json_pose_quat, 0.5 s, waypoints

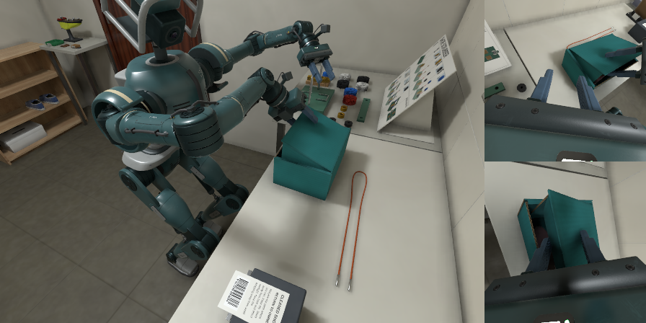R 473 113 138, 60 37 -71, 77 -2 64, 51. L 474 303 214, 63 -54 -56, -65 -76 0, 42. Base. Camera 633 -601 582, -38 67 -64, 89 46 -4
{"right": {"position": [0.473, 0.113, 0.138], "rotation": [0.109, 0.612, 0.692, 0.367], "gripper": 0.051}, "left": {"position": [0.474, 0.303, 0.214], "rotation": [0.164, 0.828, -0.308, 0.438], "gripper": 0.042}, "base": [0.000, 0.000, 0.000]}

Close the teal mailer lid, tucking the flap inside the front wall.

{"right": {"position": [0.464, 0.113, 0.139], "rotation": [-0.018, 0.668, 0.700, 0.253], "gripper": 0.070}, "left": {"position": [0.475, 0.310, 0.218], "rotation": [0.172, 0.820, -0.326, 0.438]}}
